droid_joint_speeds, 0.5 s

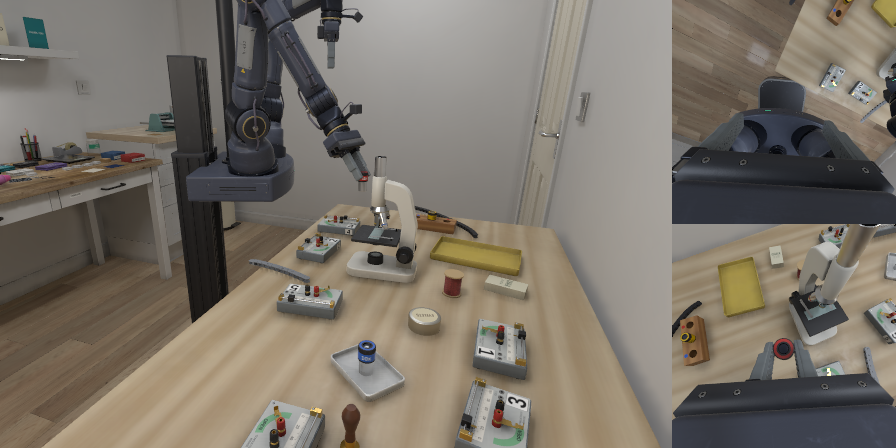R joints -27 11 -50 135 67 -20 -59, 386 -390 214, 47 -39 -79, -63 -77 0, 27. L joints -60 17 -10 79 -10 100 50, 309 -2 497, 0 0 -100, 0 -100 0, 110. Torso joints 543. Camera 280 -1419 441, 4 94 -34, 100 -3 2

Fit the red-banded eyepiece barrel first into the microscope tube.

[-0.16, -0.68, 0.10, -0.40, 1.05, -0.63, -1.43, 0.82, 0.00, 0.00, 0.00, 0.00, 0.00, 0.00, 0.00, 0.00, 0.001]
